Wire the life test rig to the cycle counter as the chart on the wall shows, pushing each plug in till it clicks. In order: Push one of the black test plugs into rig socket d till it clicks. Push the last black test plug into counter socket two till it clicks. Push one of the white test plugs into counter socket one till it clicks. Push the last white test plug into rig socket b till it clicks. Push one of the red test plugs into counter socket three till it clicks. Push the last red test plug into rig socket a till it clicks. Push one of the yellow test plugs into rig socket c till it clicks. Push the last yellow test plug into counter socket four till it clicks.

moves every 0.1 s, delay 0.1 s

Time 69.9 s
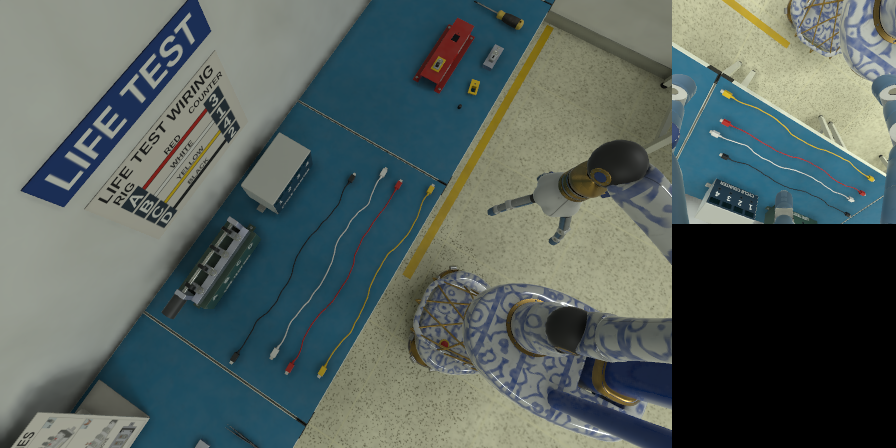C577 R610696305500600500455500411142t500418647i571541647m429541647e656645239

hold
B503501500
B510505500
B520510500
B530515499
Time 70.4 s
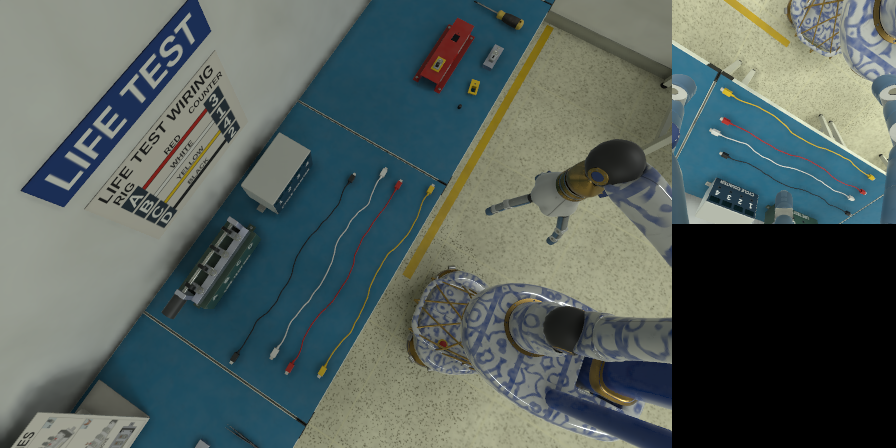C577 R608696305500600500455500411142t500418647i571541647m429541647e654645239

B537518499
B542520499
B544521500
B544522500
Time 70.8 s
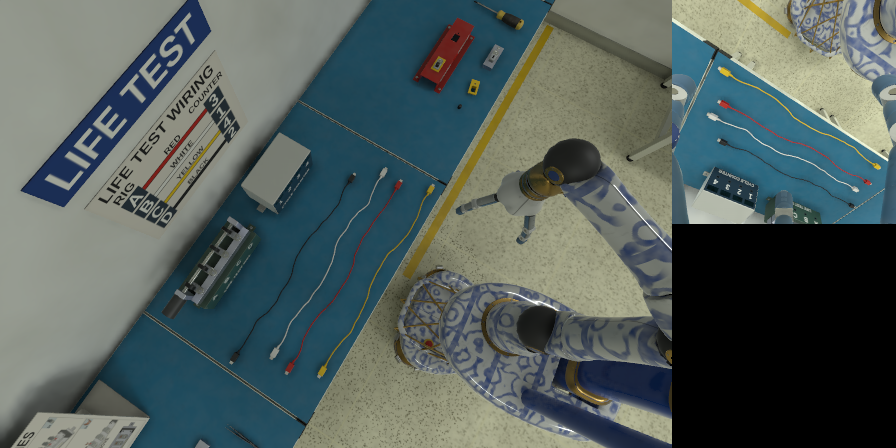C577 R590696305500600500455500411142t500418647i571541647m429541647e638645239

B539520499
B534516499
B526512500
B516508500
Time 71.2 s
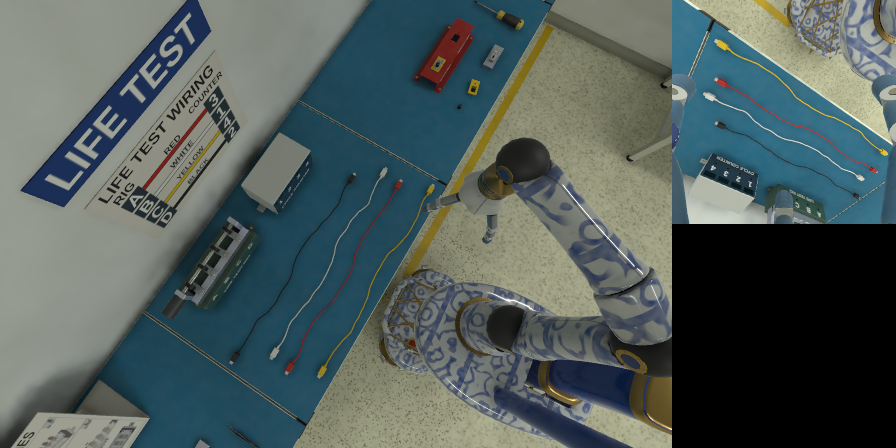C577 R573696306500600500455500411142t500418647i571541647m429541647e619645240

hold
hold
hold
hold
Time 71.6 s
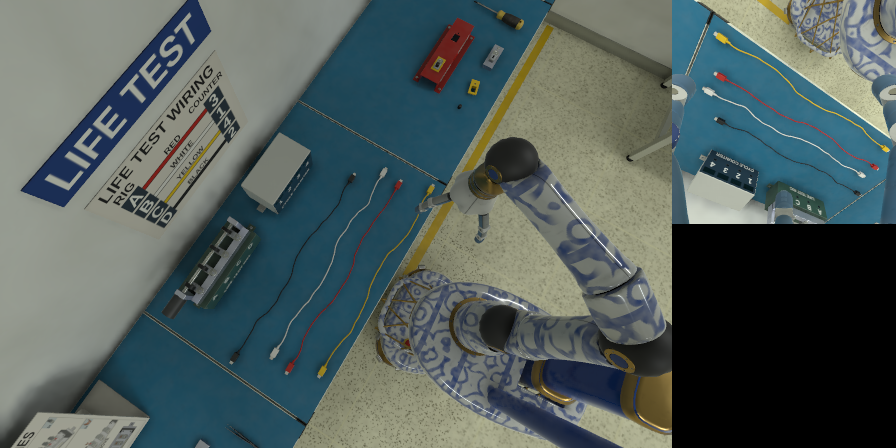C577 R570696306500600500455500411142t500418647i571541647m429541647e615645240

hold
hold
R487507493497503500500t500502500i499499500m501499500
R473515486494506500500t500507500i494497500m506497500
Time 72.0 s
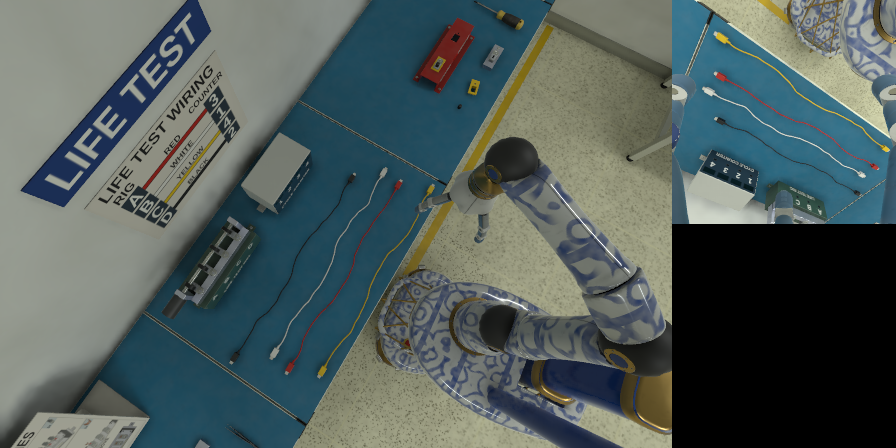C577 R569696306500600500454500411142t500418647i571541647m429541647e615645240

R459522479491508500500t500512500i490494500m510494500
R451526475489510500500t500511500i490495500m510495500
R447528472488511500500t500508499i491495499m509495499
R447529472488511501500t500506500i491495500m509495500
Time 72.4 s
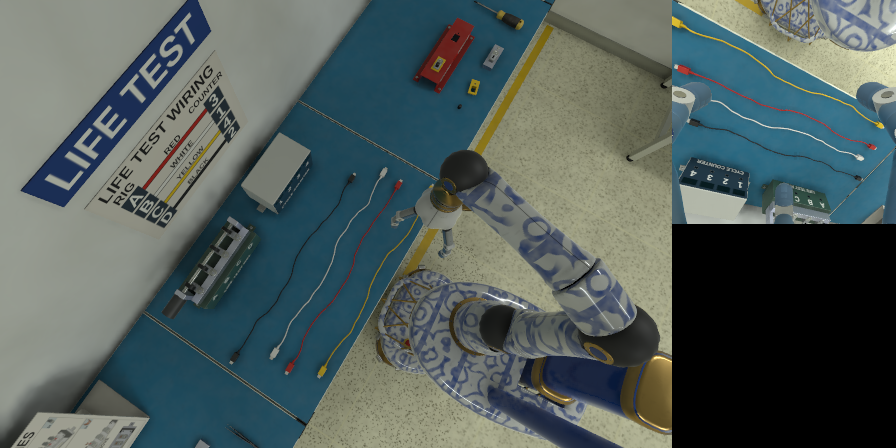C577 R552706296500599487443489418122t500431647i560535647m440535647e607645243

R447529472488511501500t500505500i491494500m509494500
R447529472488511501500t500506500i490494500m510494500
R446529472488511501500t500507500i490494500m510494500
R447528472488512501500t500508500i490494500m510494500
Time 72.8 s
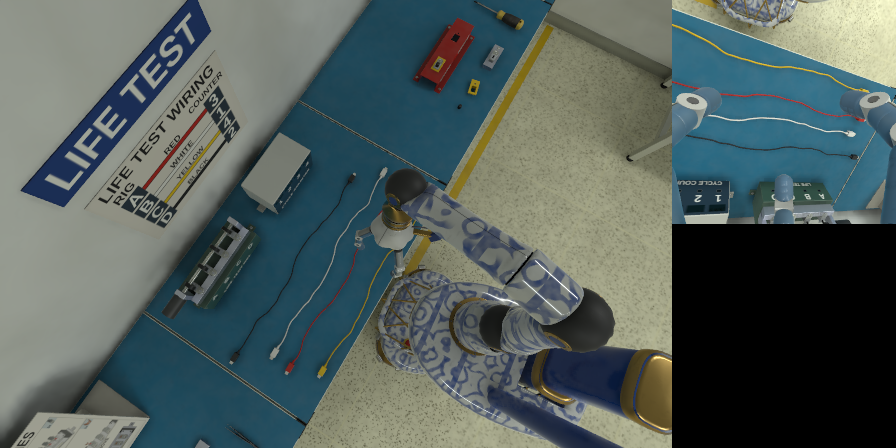C577 R530718283497596471431477431099t500439647i548528647m452528647e593646248

R446528472488512501500t500508500i490494500m510494500
R447528472488512502500t500508500i490494500m510494500
R446529472488512502500t500508500i489494500m511494500
R447529472488512501500t500509500i489494500m511494500
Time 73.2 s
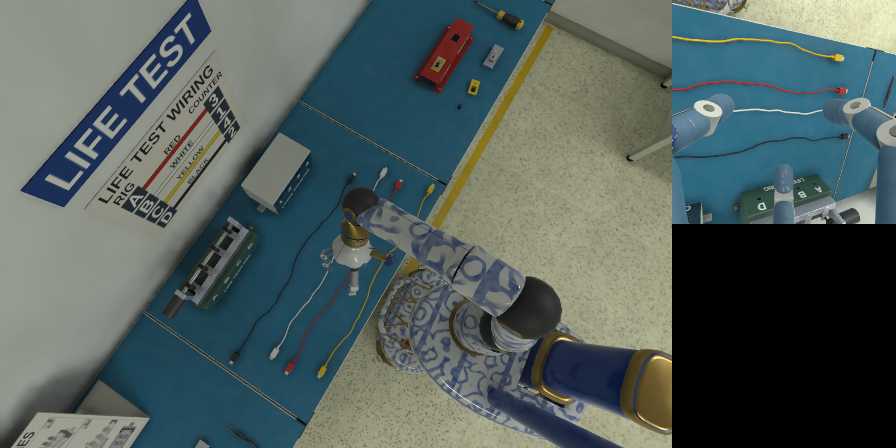C577 R508729271492590456421467448073t500449647i536520647m464521647e577650252

R447529472488512501500t500512500i489494500m511494500
R447529472488512502500t500512500i495497500m505497500
R447528472488512502500t500512500i495497500m505497500
R447529472488512502500t500512500e463526504
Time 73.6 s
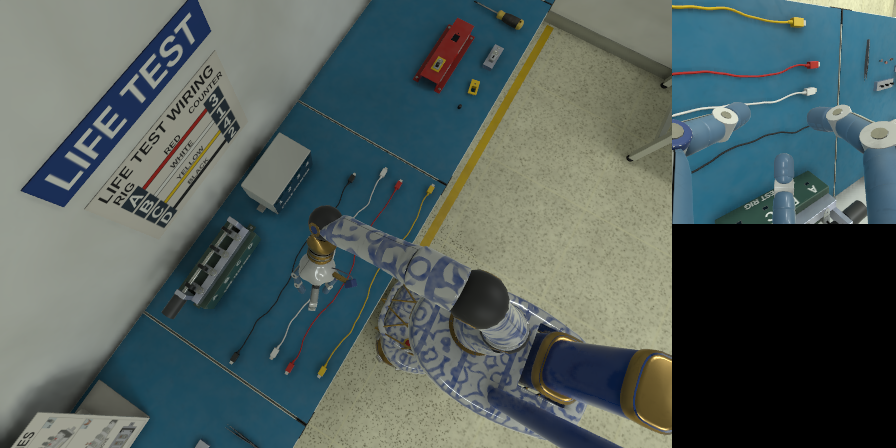C577 R486741258484581444414460467048t500463647i526515647m474515647e561658255

R446529472488512501500t500504499i493496498m507496498
R447529472488512501500t500513495i481489491m519489491
R447528473488512502500t500502500i499500500m501499500
R447528473488512502500t500508498i494497497m506496497
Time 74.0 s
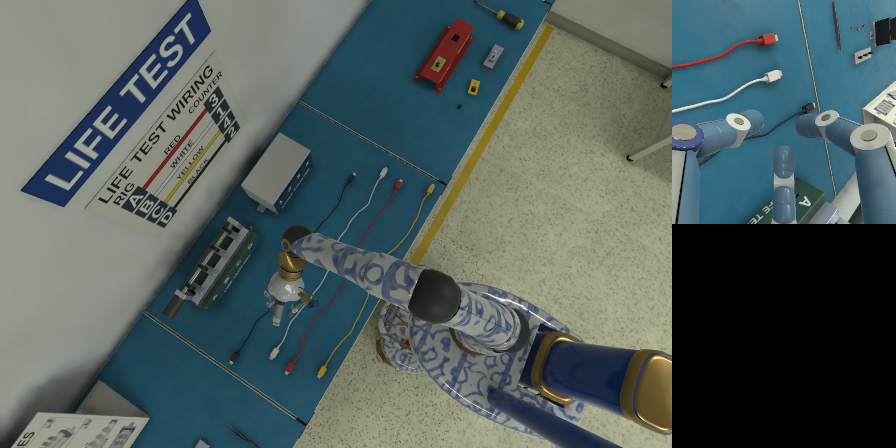C577 R463753246475571434410457488020t500476644i513507643m487508643e546670256

R447529472488513502500t500497502i510506504m490506504
R450531473488513501500
R463532477490511501500
R478532482492509502500t500499501
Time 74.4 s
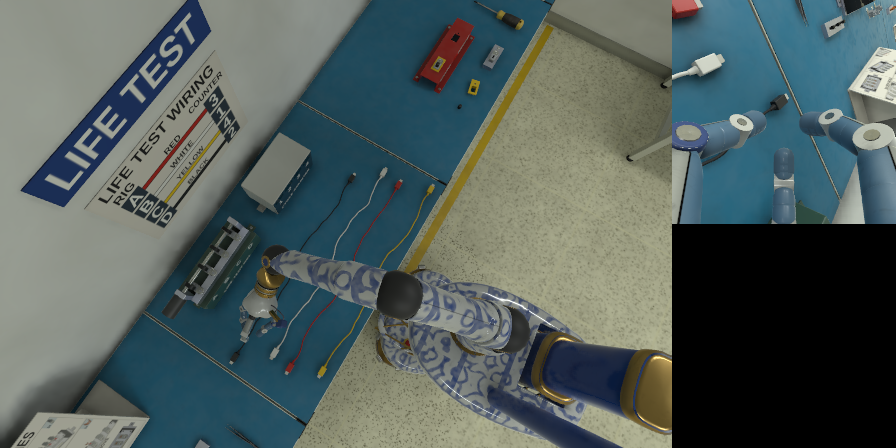C577 R443765234464560428410458510033t500475646i521512646m479512646e533686258

R488528487494507502500e490519500
R493522492495506501500
R497513496
hold
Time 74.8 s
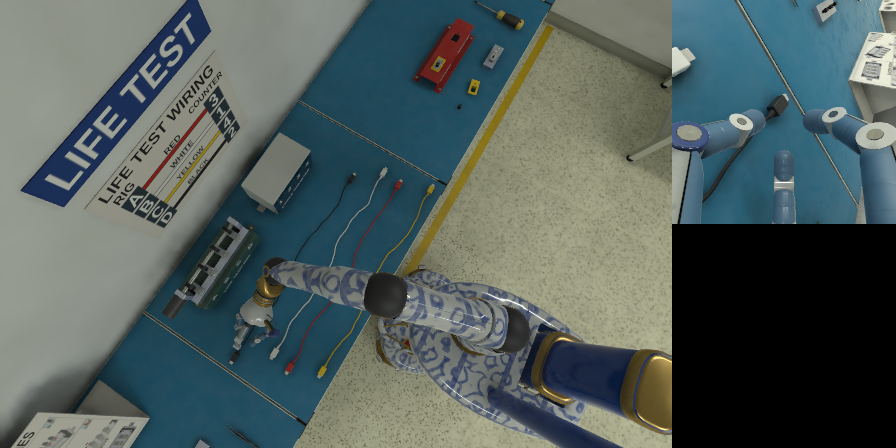C577 R437776229457553427412458521036t500474647i522513646m477513646e528695258

R500500500
hold
R499501499
R497503495
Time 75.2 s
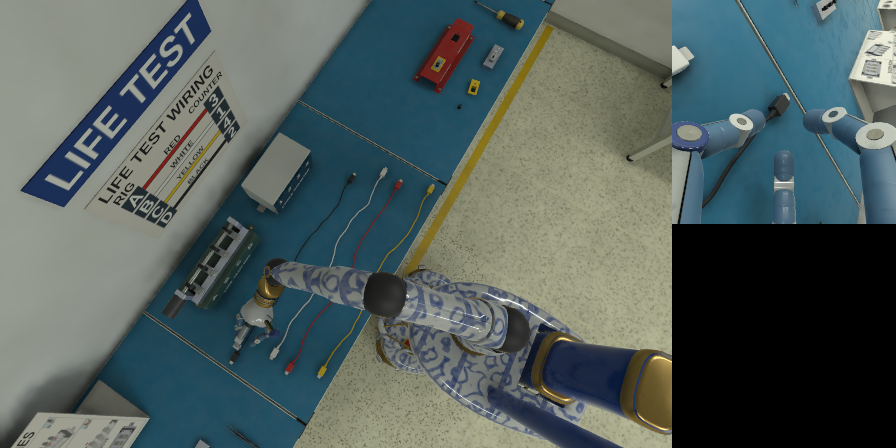C577 R437776229457553427412458522036t500474647i523513646m477513646e528696258

R493506490
R489510484
R487512481500499500500
R487513483
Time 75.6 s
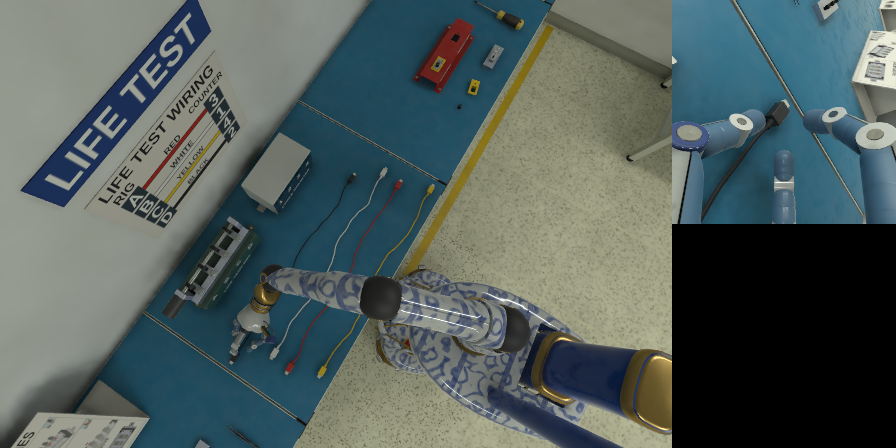C577 R434780223457553427412458521036t500474647i523513646m477513646e526699256

R489512486
R493509490
R496506493
R498504496
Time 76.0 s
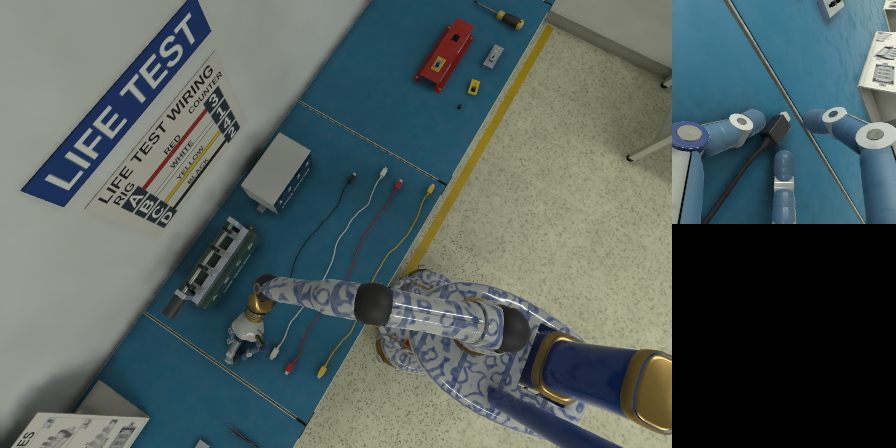C577 R430784218458553427412458520036t500474647i523513646m477513646e524706253

hold
hold
R500501499t500502500i498499500m502498500
R500501499500501500500t500508500i493496500m506495500
R500502499t500511500i490494500m510494500
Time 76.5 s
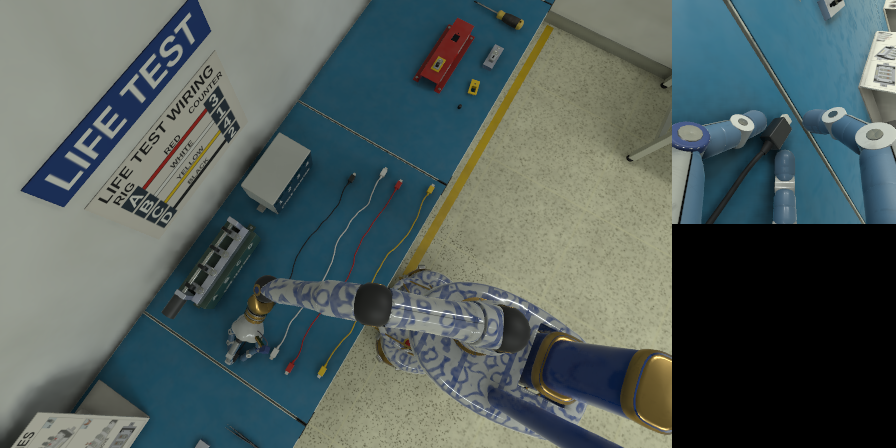C577 R430785217457553427412458521033t500476646i522513647m479513646e523707253

Rt500510500i490494500m509494500
R501501500t500505498i492495497m508495497
Rt500509495i488493492m513491492
R500500500t500513493i486492490m516489489
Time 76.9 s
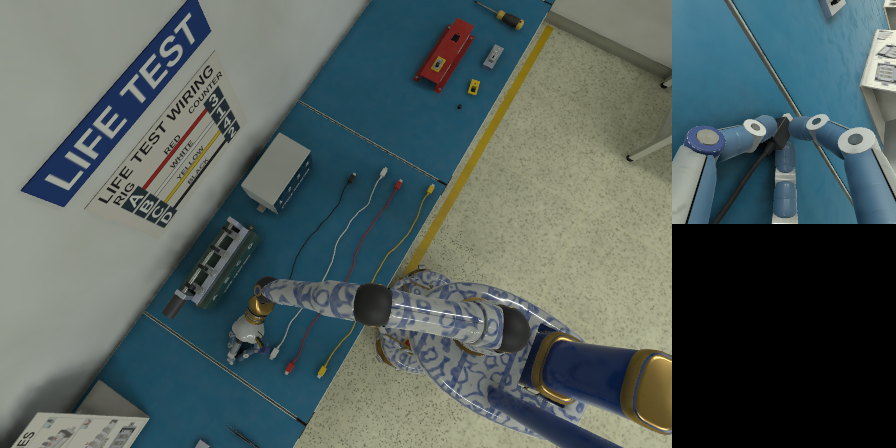C577 R430785217457553427412458521013t500485646i510506645m487509647e523707253

Rt500513493m514488490
Rt500514493i493496496m514486490
Rt500511495i496498499m511487493
R500499500t500510495i498499499m510488493
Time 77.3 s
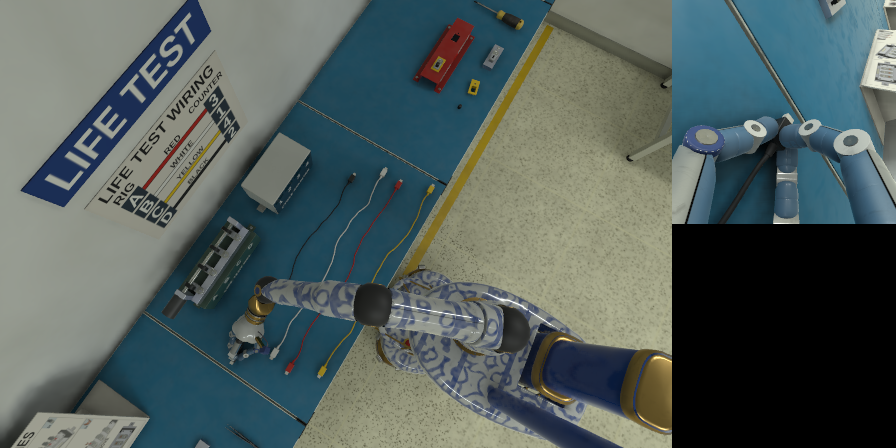C577 R430785217457553427412458521006t500486646i504503641m489510646e523707253

R500497500
R501490501500503500500m510487492
R502482504500506501500
R507479514500512501500
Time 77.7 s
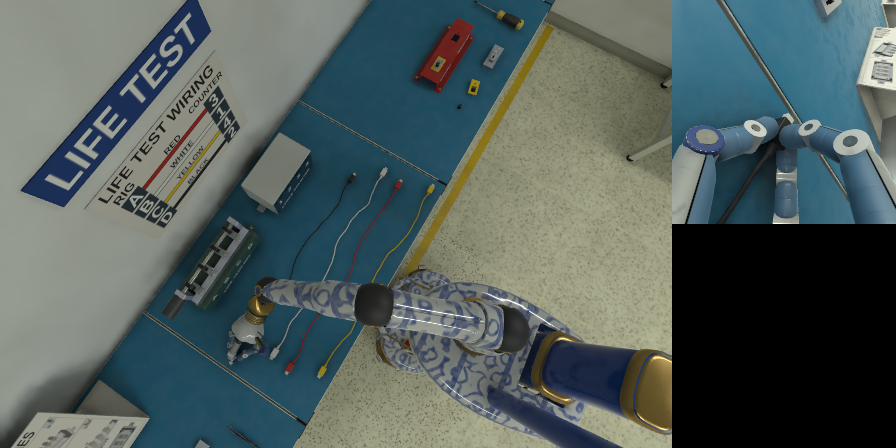C577 R430783217455553428413458524007t500486646i504503641m488510646e524705253

R512480525500518500500e519458505
R518486535500523500500m509486492e523458508
R521493540500526500500t500512494i496497498m511485491e523463510
R522498543500528500500t500513494i494496497m513483490e521469508
